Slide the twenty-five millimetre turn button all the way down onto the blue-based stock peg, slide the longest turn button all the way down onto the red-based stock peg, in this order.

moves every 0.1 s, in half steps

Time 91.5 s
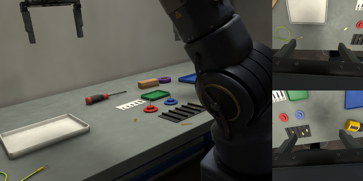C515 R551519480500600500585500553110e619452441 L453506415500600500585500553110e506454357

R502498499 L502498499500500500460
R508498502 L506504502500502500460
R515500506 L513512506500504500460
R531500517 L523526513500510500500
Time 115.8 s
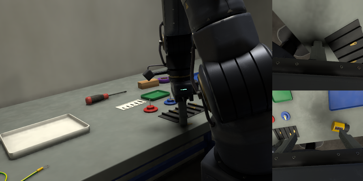C515 R569519490500600500585500553110e628451440 L530574419500600500506500600000e525450376

L504506493500530500500
L507506490500540500500
L508506488500546500500
L508506486500550500500
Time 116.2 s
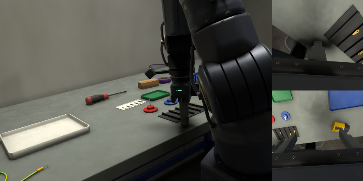C515 R569519491500600500585500553110e628452440 L531574418500600501536499593000e524450375

L508506486498550499500
L508506486498550499500
L508506486500552500500
L508506486500550500500
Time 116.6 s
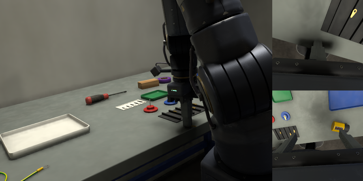C515 R569519490500600500585500553110e628452440 L532574416500600501568499573000e521450373

L508506486498548499500
L506506485498544501500
L506506487500536500500
L505506491500524500500
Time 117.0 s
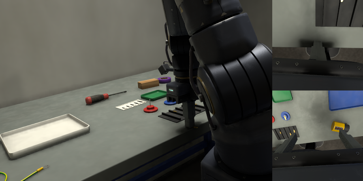C515 R569518490500600500585500553110e628452440 L534574415500600501586499551000e520450372

L502506492498516499500
hold
L502506494
hold
hold
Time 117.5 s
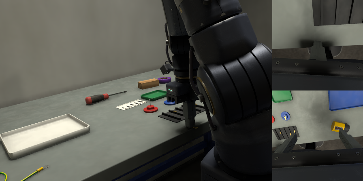C515 R569518490500600500585500553110e628452440 L534574414500600501589500546000e519450372

L502494494
L502484492500500500515
L505484495500494500500
L508494492500488500500
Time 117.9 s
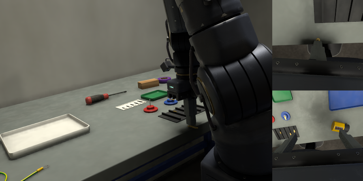C515 R569518490500600500585500553110e628452440 L534571413500600500587500549005e519450369

L514500487500480500500
L519500484500472500500
L518500486500474500500
L513500489500482500500
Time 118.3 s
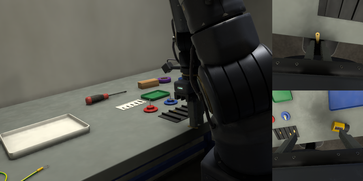C515 R569518490500600500585500553110e628452440 L538572411500600500577500564015e521449369

hold
hold
hold
L501504498
L501510498
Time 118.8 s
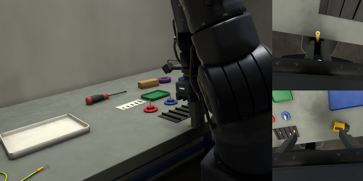C515 R569518490500600500585500553110e628452440 L538572410500600500576500565015e522449369

L499512498
L501510498
L501506498
L501504498e494504507
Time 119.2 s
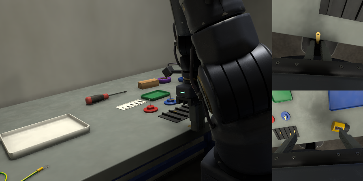C515 R569518490500600500585500553110e628452440 L538574410500600500576500565015e522449372

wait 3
L501500498500500500497
L501500498500500500496
hold
hold
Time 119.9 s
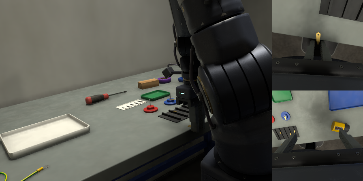C515 R569518490500600500585500553110e628452440 L538575410500600500576500565015e521450372

hold
L501498498500500500497
hold
hold
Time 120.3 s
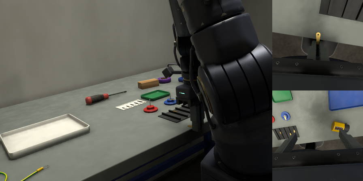C515 R569518490500600500585500553110e628452440 L538575410500600500576500565007e521450372

hold
hold
L501488498
L500470500
L499444504
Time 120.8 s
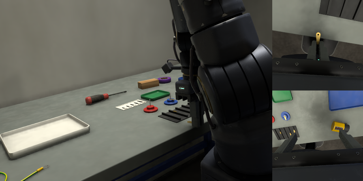C515 R569518490500600500585500553110e628452440 L538570410500600500576500565007e521449368

L492428512
L474438541
L457462571
L449486587
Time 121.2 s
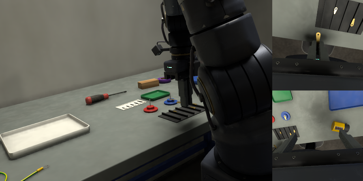C515 R569519490500600500585500553110e628452440 L531559422500600500576500565007e519449362

L445496593
L446498591
L446500591
L454502576
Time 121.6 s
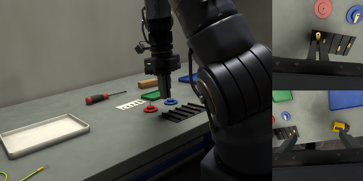C515 R569519491500600500585500553110e628452440 L520559442500600499576500565007e517453378

L463502560
L474504543
L484508529
L489514516
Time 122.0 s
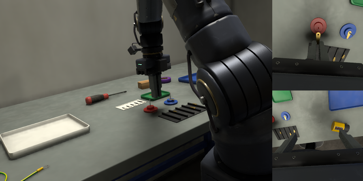C515 R569518490500600500585500553110e628452440 L514561450500600499576500565007e515457386

L493518509
L499512502502500501500
hold
hold
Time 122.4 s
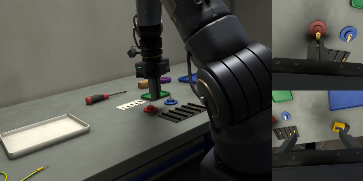C515 R569518490500600500585500553110e628452440 L514563451500600500576500565007e514458388

hold
L501502498
L499504498
L499506498
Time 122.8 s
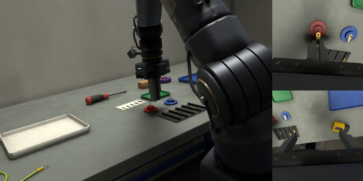C515 R569518490500600500585500553110e628452440 L514564451500600500576500565007e514458388

L501506498
L501504498
L501502498
L501502498
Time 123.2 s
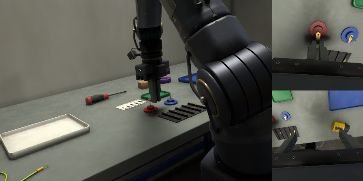C515 R569518490500600500585500553110e628452440 L514565451500600500576500565007e514458389

L501502498
hold
hold
hold
L501504498
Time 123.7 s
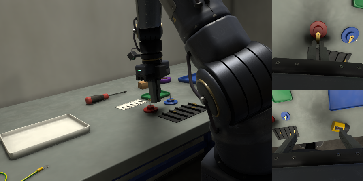C515 R569518490500600500585500553110e628452440 L514565451500600500576500565007e514458389

L501510498
L501516498
L501518498
L501516498
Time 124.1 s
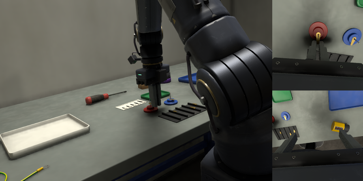C515 R569518490500600500585500553110e628452440 L514569451500600500576500565007e514459391

L501514498
L501508498
L501502498
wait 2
L500498500500500500510
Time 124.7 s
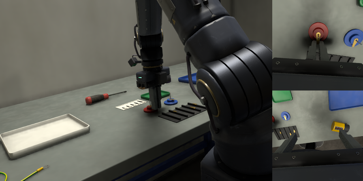C515 R569518490500600500585500553110e628452440 L514571451500600500576500565007e514460392

hold
hold
hold
hold
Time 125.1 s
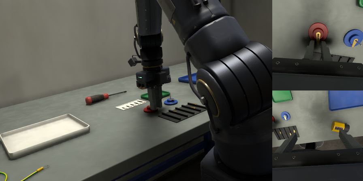C515 R569518490500600500585500553110e628452440 L514571451500600500576500565017e514460392

hold
L501494498
L501484498
L502468499
L502448499
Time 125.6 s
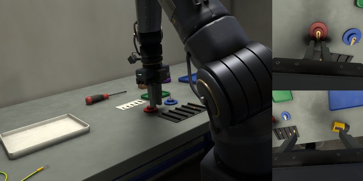C515 R569519491500600500585500553110e628452440 L514567451500600500576500565017e514459390

L502430494500500500523
L505416489
L511420482
L518434474
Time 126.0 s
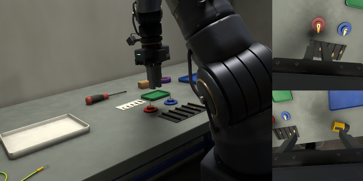C515 R569518490500600500585500553110e628452440 L515551449500600500576500565021e516454380

L518450472
L515468477
L508484488
hold
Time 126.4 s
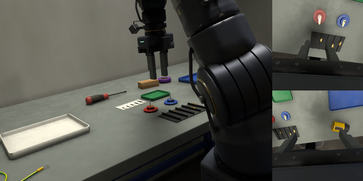C515 R569518490500600500585500553110e628452440 L518543445500600500576500565040e517451373

hold
hold
hold
hold
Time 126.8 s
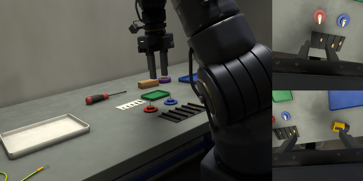C515 R569518490500600500585500553110e628452440 L518543445500600500576500565040e517451373

hold
hold
hold
hold
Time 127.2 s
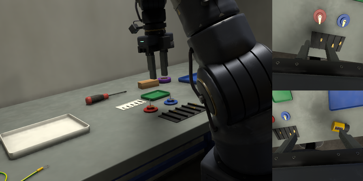C515 R569518490500600500585500553110e628452440 L518543445500600500576500565040e517452373

done
